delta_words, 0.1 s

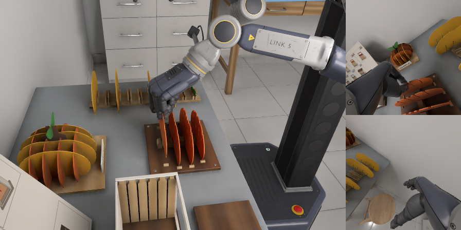R -59 287 1034, 0 100 0, -100 0 -8, 96, tips 15 -12 123, 21 106 124, 4 106 125, -13 107 122, -28 104 102. L -14 430 578, -7 100 -2, 96 7 28, 0, tips 16 -40 125, 17 -52 126, 7 -45 65, -10 -42 57, -21 -41 52. Base. Camera 539, 2 60 80, 100 -3 0

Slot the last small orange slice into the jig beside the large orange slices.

R right 0 L left 1 down 6t502490497i501507498m500500500r500500500l501500500 B500500500
